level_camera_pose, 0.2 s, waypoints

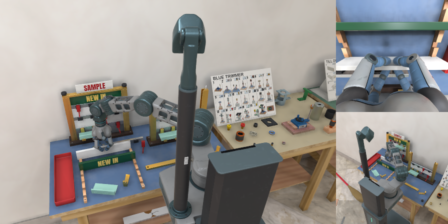R -343 1037 1202, 0 100 0, -90 0 44, 18, tips 0 -17 157, 18 0 157, 0 19 157, -20 0 157. Base. Camera 1096, 1 55 83, 100 -2 0
R414759551500600500410500544018t500500500i500500500m500500500r500500500 B500500500

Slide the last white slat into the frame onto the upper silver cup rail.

R414754551500600500411500545004t500525484i464500474m500462473r537500474
